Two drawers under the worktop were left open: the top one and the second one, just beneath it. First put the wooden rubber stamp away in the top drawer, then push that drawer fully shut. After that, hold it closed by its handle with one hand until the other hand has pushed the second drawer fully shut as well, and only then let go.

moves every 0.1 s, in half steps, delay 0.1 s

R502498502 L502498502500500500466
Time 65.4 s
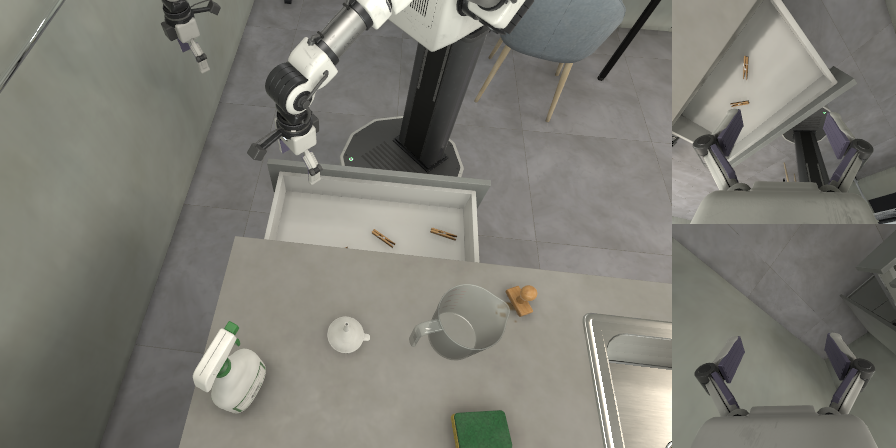C562 R404697484500600500562500422096e460606528 L481685386500600500438500579096e539601432

L509498498
L520500492
L543500478
R504498501 L568500464
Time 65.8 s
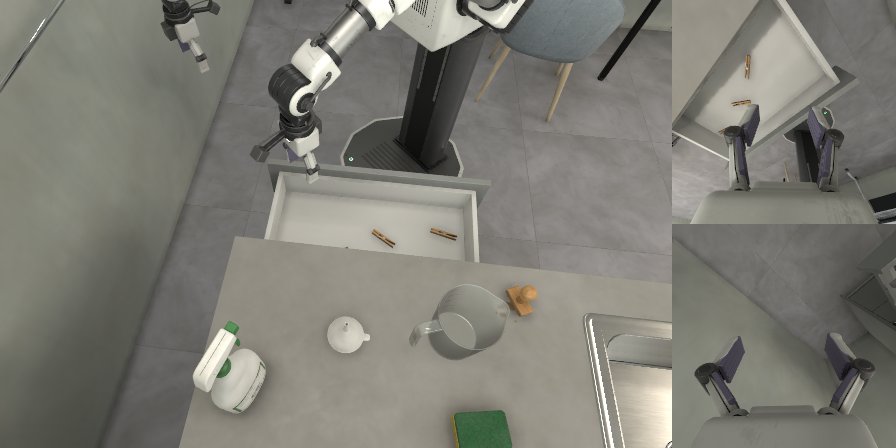C562 R404697484500600500562500422096e460606528 L483686385500600500438500579062e540601432

L589500452
L600500446
L605500441498498500500
L605502441
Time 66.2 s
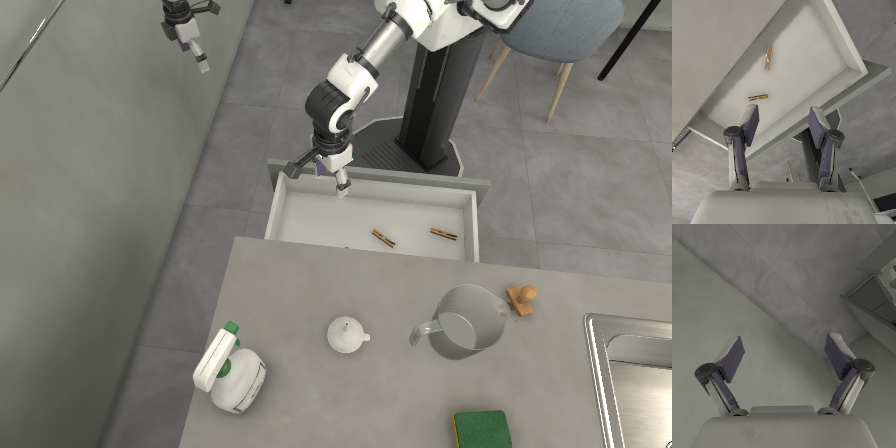C562 R404697484500600500562500422096e460606528 L501686375499600500438499578062e552596424

L605502441
L603500441
L605500441
L605500441
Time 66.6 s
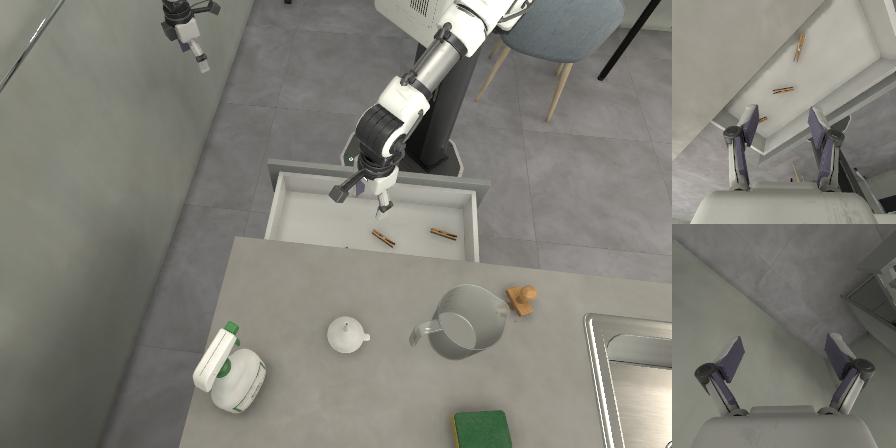C562 R404697484500600500562500422096e460606528 L521687362499600500437499578062e570595414

L607500443
L604500445
L605500443
L605498443
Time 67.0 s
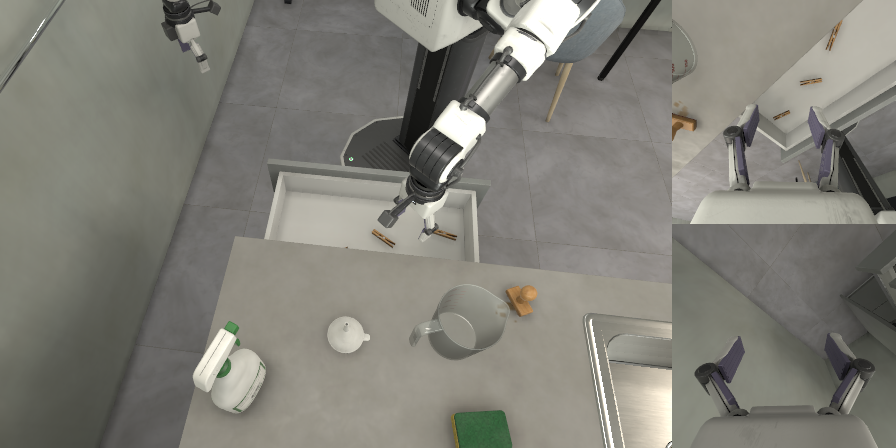C562 R404697484500600500562500422096e460606528 L543687350499600500438499578062e589598406

L605498443498498498500
L607498443
L607500443
L606502445
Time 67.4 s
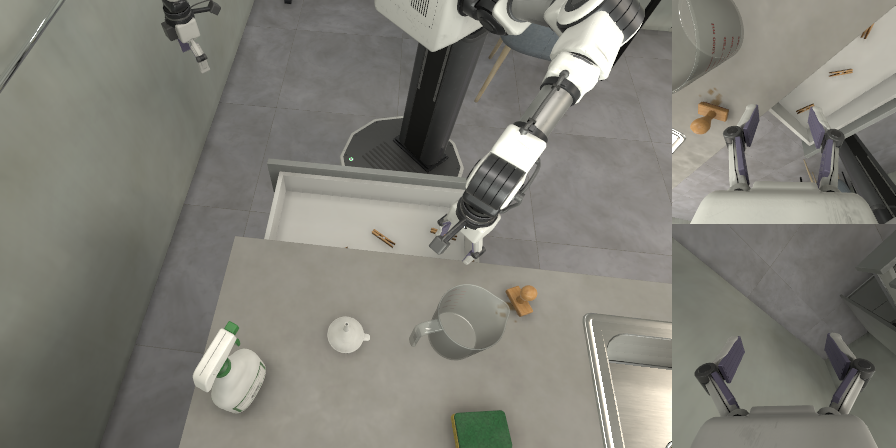C562 R404697484500600500562500422096e460607528 L564688338498600500437499578062e605605400

L606502445498498500500
L606502445
L604504449
L597506454498498498500
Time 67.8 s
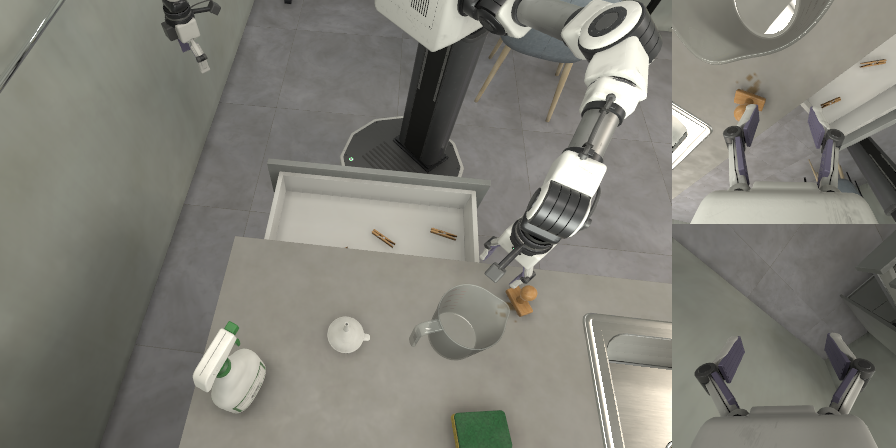C562 R404697484500600500562500422096e460607528 L584689327497600500436498577062e617614397

L577506462
L552502475496498497500
L527500489
L511496498
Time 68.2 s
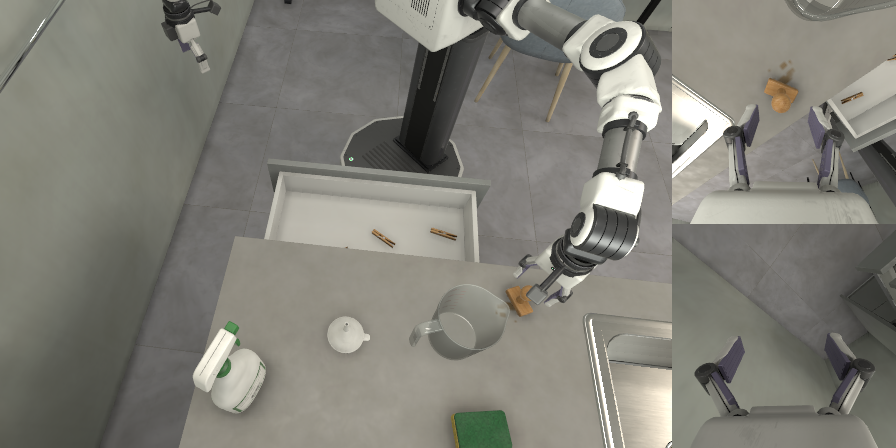C562 R404697483500600500562500422096e460607528 L598691319498600499436499577062e620620395

hold
L501496504
hold
L501498504
L503506507
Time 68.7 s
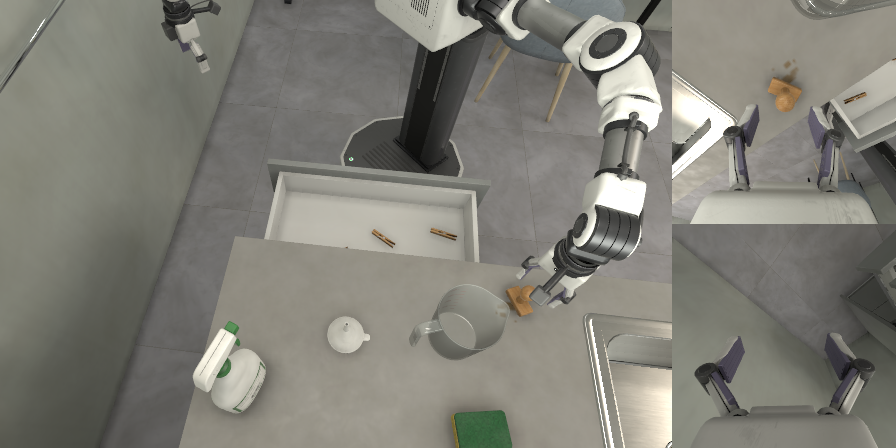C562 R404697484500600500562500422096e460607528 L599691319498600499436500576062e620621395

L502518509
L504534511
L506548513
L506552511
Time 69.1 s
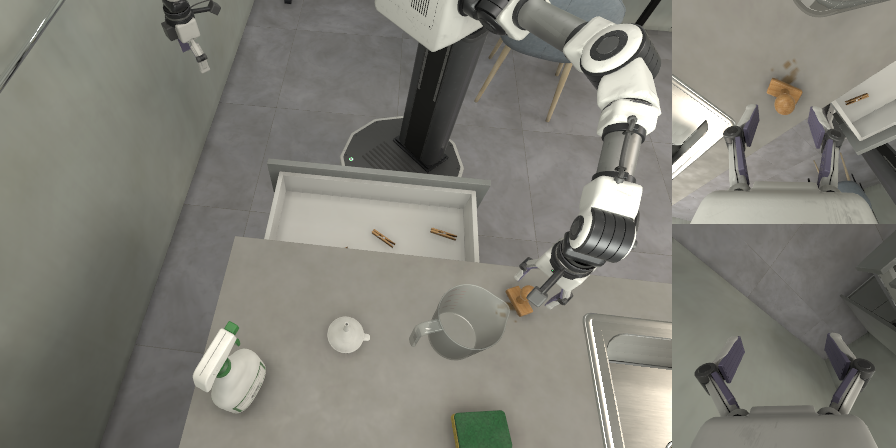C562 R404697484500600500562500422096e460607528 L599694319498600499435500576062e621622395

L504548509
L503536507
L501524506
hold
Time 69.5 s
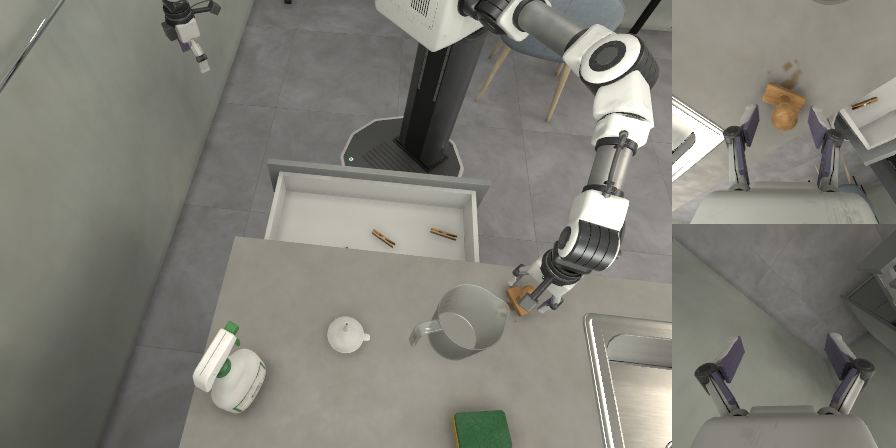C562 R404697483500600500562500422096e460607528 L600705320499600499435500576062e622626394

L501500504
L501496504500500500460
L501496504500500500460
L501496504500500500460
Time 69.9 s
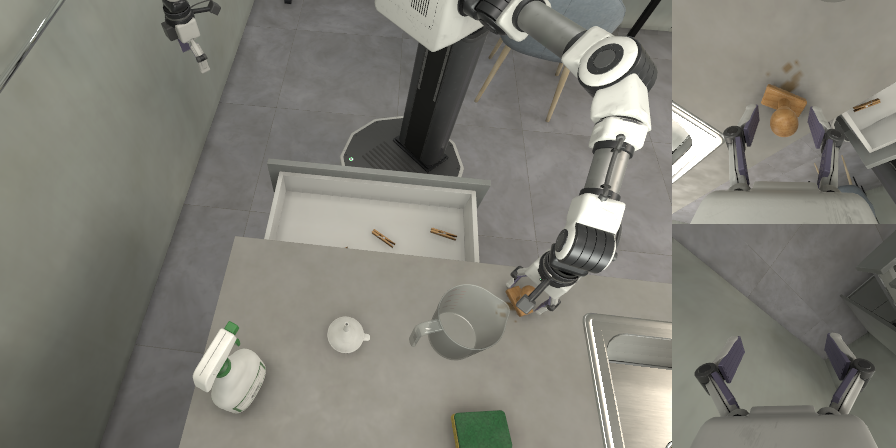C562 R404697484500600500562500422096e460607528 L600706320498600499435500576058e622626393

L501498504500500500462
hold
hold
L501486506
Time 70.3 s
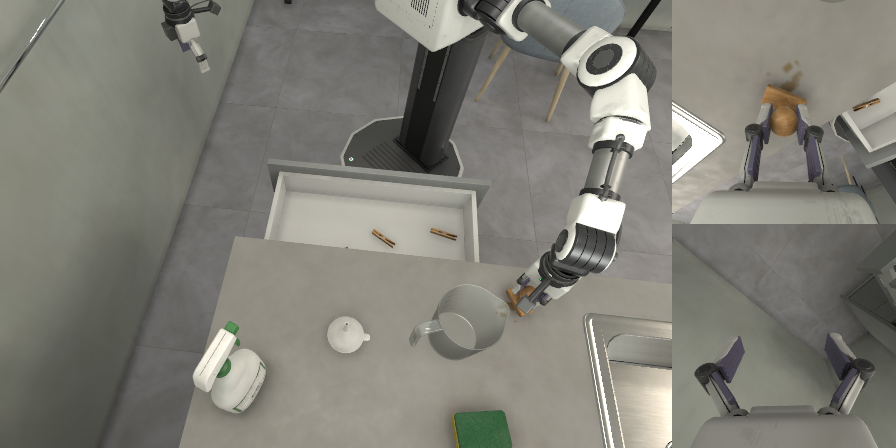C562 R404697484500600500562500422096e460607528 L600706320498600499435500576029e622626393

L498472508
L495448517
L486432532502498500500
L472440562508496500500
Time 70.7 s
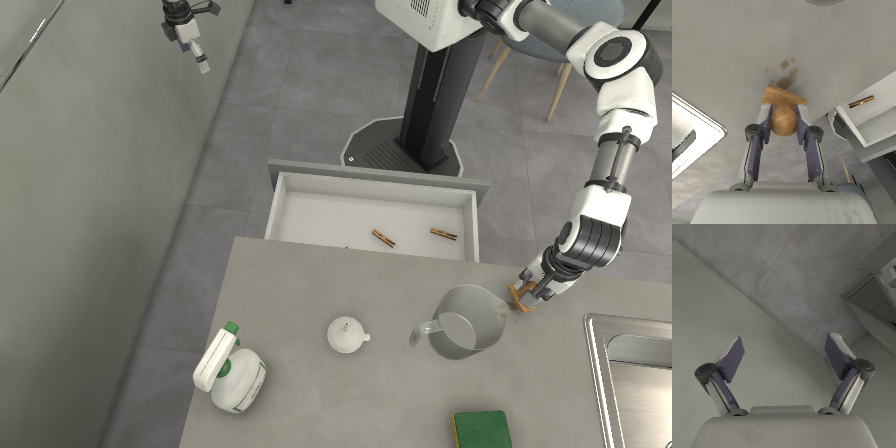C562 R404697483500600500562500422096e460607528 L599700322498600499435500576028e624624395

L459460588515492499500
L450486600517492497500
L446504602515494499500
L444524597512496502500
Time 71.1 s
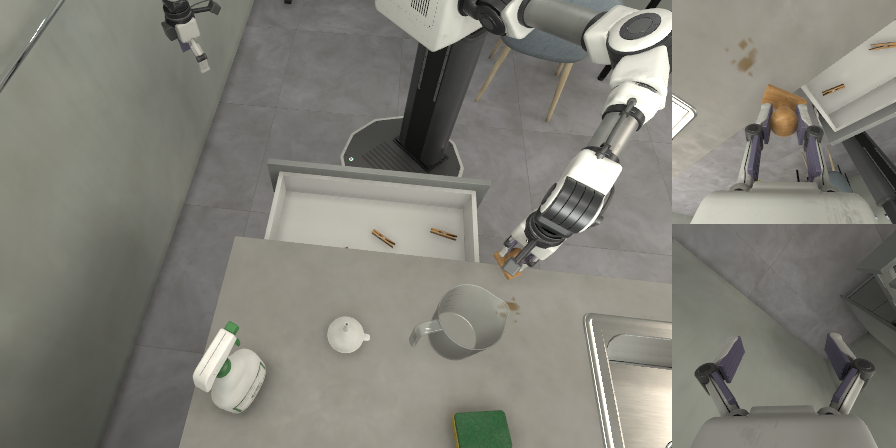C562 R404697484500600500562500422096e460607528 L590693338500600506432495573028e631618399

L444538591
L443554585505498505500
L445566573501498506500
L452582558497500506500
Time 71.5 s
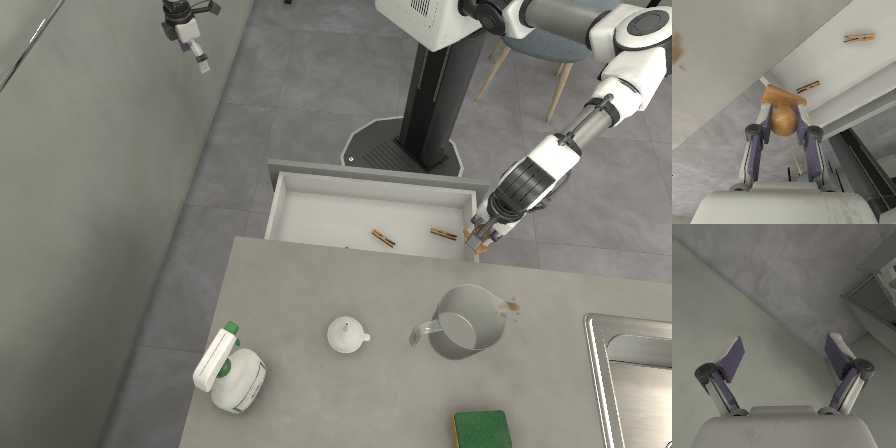C562 R404697484500600500562500422096e460607528 L579702355498599510431492572028e633618400

L461594541493500505500
L473604521489502502500
L485606505488504500500
L494602497488506498500
